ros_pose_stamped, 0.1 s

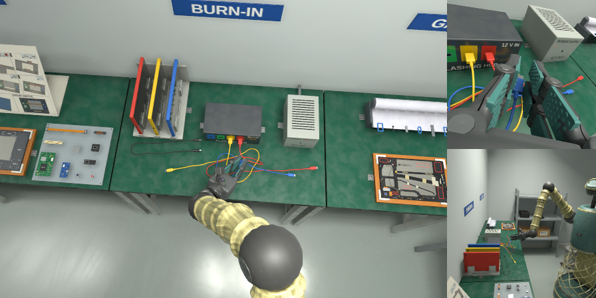R 789 -369 121, 47 -79 -40, -85 -53 5, 15. Base. Camera 468 -171 1306, 31 -13 -94, -39 -92 0
pose: {position: {x: 0.7893, y: -0.3689, z: 0.1207}, orientation: {x: 0.738, y: -0.395, z: 0.468, w: 0.285}}
gripper: {position: 0.0149}
base: {forward: 0.0000, left: 0.0000, turn_left: 0.000}

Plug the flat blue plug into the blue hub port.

pose: {position: {x: 0.8053, y: -0.3476, z: 0.1174}, orientation: {x: 0.763, y: -0.335, z: 0.497, w: 0.241}}
gripper: {position: 0.0000}
